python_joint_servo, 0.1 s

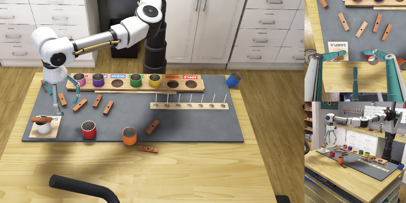R joints 53 70 113 59 -74 -94 -117, -165 -826 998, 0 0 -100, 97 -24 -1, 69, tips 0 -41 199, 35 21 200, -35 21 199. Torso joints 458. Base. Camera 334 -1473 1818, -15 67 -72, 97 26 3
arm.servo_j([0.933, 1.223, 1.966, 1.035, -1.283, -1.641, -2.050])
arm.gripper.move(0.069)
arm.move_thumb(0.000, -0.041, 0.199)
arm.move_index(0.035, 0.021, 0.200)
arm.move_middle(-0.035, 0.021, 0.199)
torso.move(0.458)
base.move(0.000, 0.000, 0.000)

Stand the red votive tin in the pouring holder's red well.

arm.servo_j([0.980, 1.119, 1.890, 1.053, -1.240, -1.635, -1.961])
arm.move_thumb(0.000, -0.041, 0.200)
arm.move_index(0.035, 0.020, 0.200)
arm.move_middle(-0.035, 0.020, 0.199)
